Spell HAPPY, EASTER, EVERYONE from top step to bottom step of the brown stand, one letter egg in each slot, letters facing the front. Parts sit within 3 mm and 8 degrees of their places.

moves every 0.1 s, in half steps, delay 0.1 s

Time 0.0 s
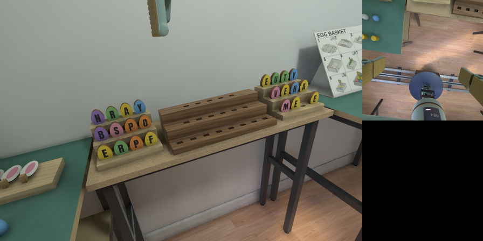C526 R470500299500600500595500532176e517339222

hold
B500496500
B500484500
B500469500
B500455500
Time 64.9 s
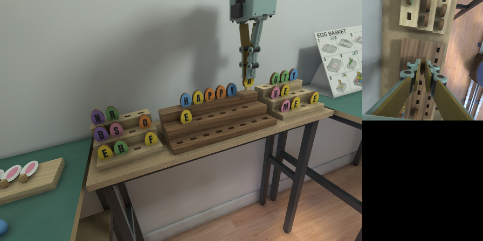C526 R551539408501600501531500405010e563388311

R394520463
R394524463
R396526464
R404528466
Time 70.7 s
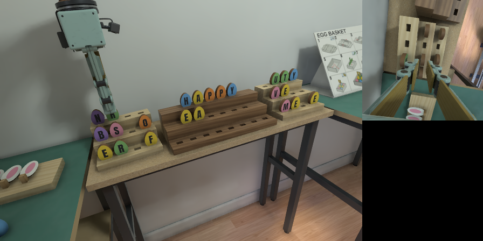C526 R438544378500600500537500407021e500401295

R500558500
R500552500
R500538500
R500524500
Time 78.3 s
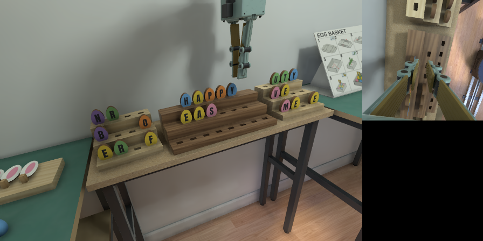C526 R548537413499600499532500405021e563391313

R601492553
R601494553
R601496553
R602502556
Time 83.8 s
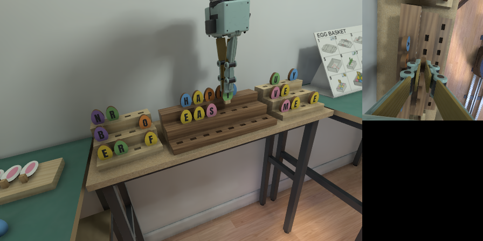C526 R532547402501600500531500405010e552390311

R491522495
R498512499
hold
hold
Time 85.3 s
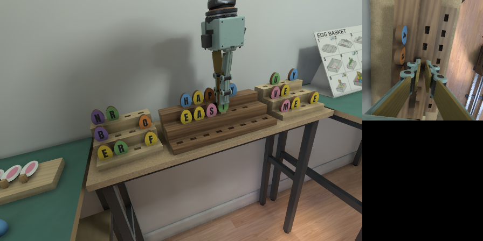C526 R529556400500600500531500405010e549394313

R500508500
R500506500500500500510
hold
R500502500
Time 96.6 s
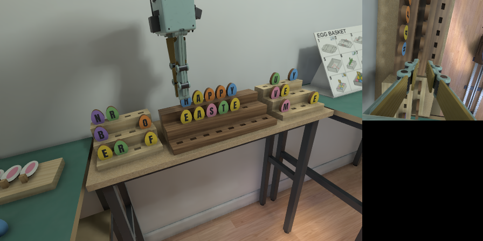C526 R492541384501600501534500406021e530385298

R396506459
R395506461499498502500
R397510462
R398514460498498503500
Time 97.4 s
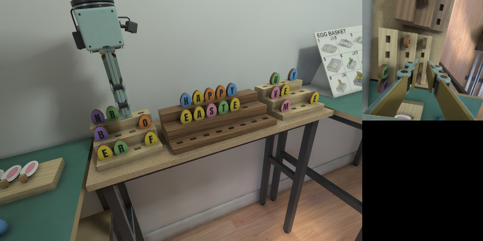C526 R450545368501600500536499407021e505391291

R472524488
R489518496
R498508499
hold
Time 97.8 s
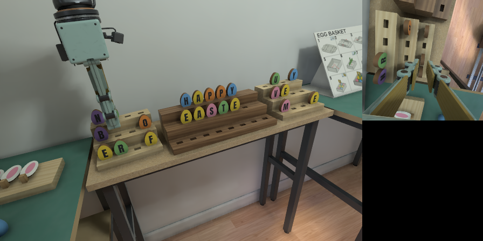C526 R444550365501600500537500407021e501395290

R500500500
hold
R499502502
R500510500
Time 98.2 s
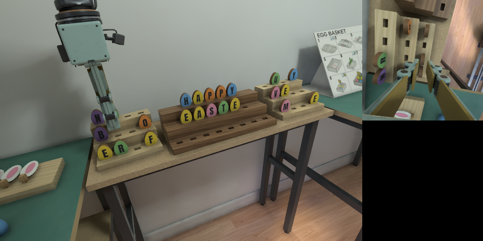C526 R443550365500600500537500407021e501395290

R500520500
R500540500
R500554500
R500560500
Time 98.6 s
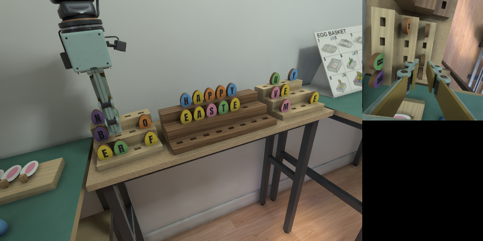C526 R443556365500600500537500407021e500397292

R500552500
R500538500
R500524500
R500508500
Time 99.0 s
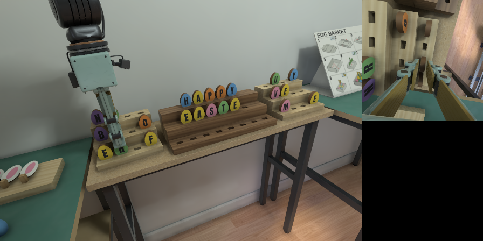C526 R443565365500600500537500407021e497403295

hold
hold
R500500500500500500479
hold
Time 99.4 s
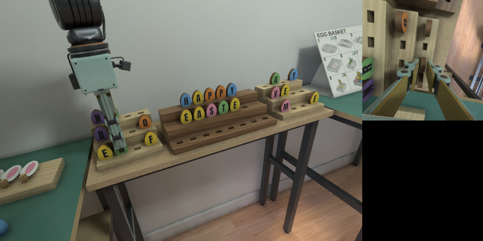C526 R443566365500600500537500407021e497403295

hold
hold
hold
hold
R500490500
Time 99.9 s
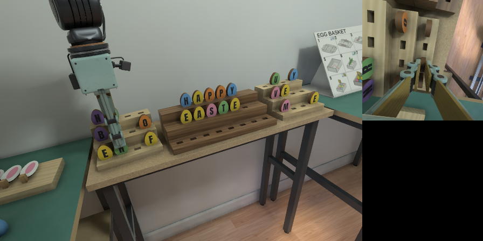C526 R443567365500600500537500407010e497404295

R500476500
R504456500
R511442504
R536436514
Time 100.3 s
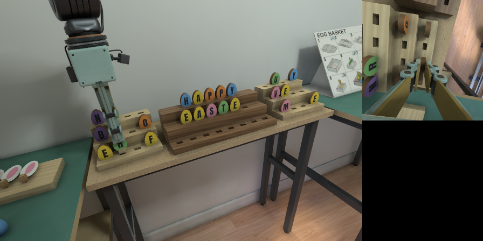C526 R444561365500600501537501407010e498401294

R562442525
R586450532
R595456536498502499500
R600460539
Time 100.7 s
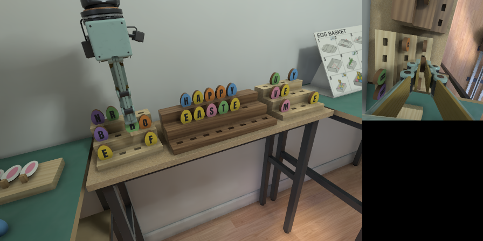C526 R457549371499600501537501407010e508392293

R602466540499502497500
R602470540499502497500
R602474540
R604476541499502497500
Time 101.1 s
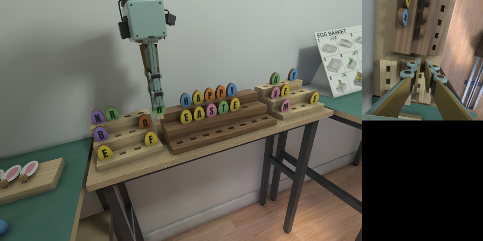C526 R478542379499600500536500407010e521386295

R604478541
R604480541501502498500
R605484542
R606486540502502497500
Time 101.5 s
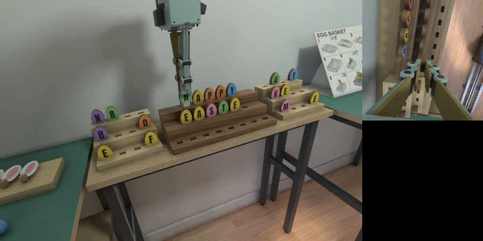C526 R499537387499600500534500406010e534383299

R605488542
R604492541499502497500
R605494542499502497500
R605500542501502498500
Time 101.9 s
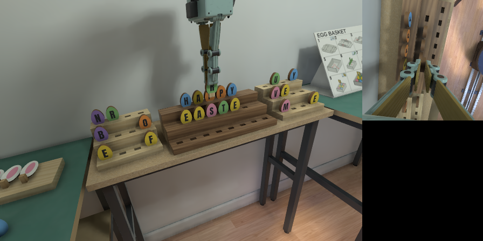C526 R521535396499600499533500406010e546383302

R606506540
R600516539502502497500
R592526536
R570540528502502497500
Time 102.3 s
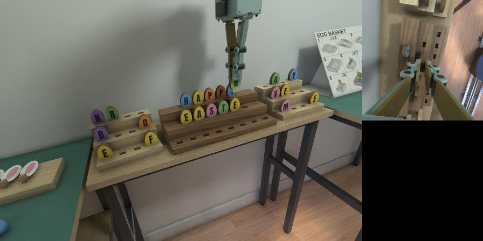C526 R542537404499600499532500405010e558385308

R545552518
R521558508
R505554503
R498540499
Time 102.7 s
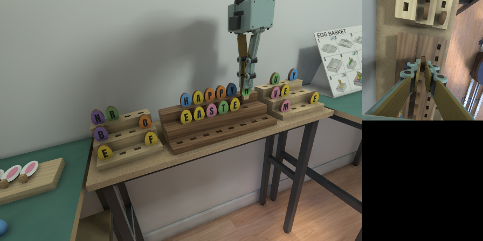C526 R551546407499600499532500405010e564391314

R498528499
hold
R500502500
hold
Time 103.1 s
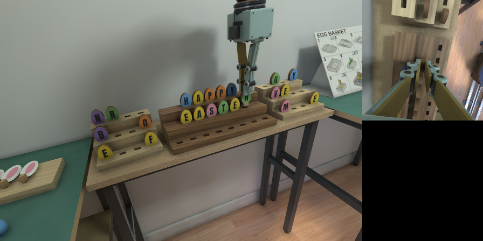C526 R551552407500600500532500405010e563394316

hold
R499502502
R499504502
R499508502
R500512500
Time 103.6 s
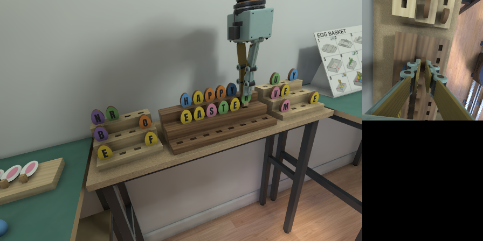C526 R551553408500600500532500405010e563394316

R500512500
R500514500
R500512500
R500514500
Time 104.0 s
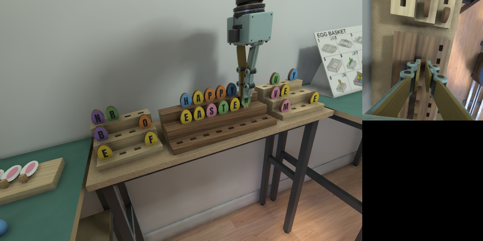C526 R551555408500600500532500405010e563396317

R500512500
R499508502
R499506502500500500510
R499504502500500500509
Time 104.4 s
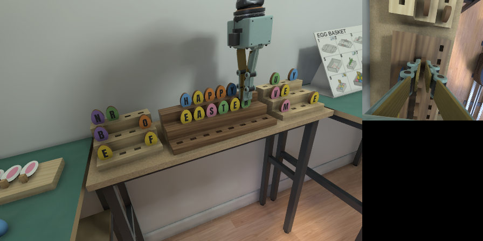C526 R551557407500600500532500405010e563397318

hold
hold
hold
hold
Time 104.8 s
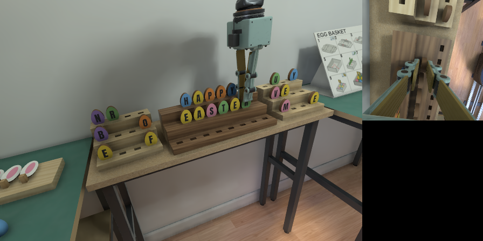C526 R551558408500600500532500405020e562397318

hold
hold
hold
hold
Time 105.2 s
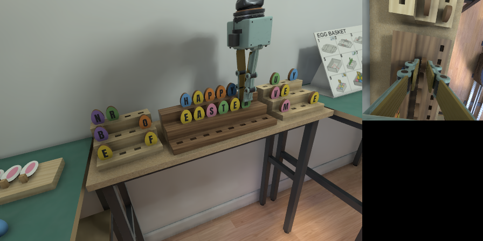C526 R551558408500600500532500405020e562397318

hold
hold
hold
hold
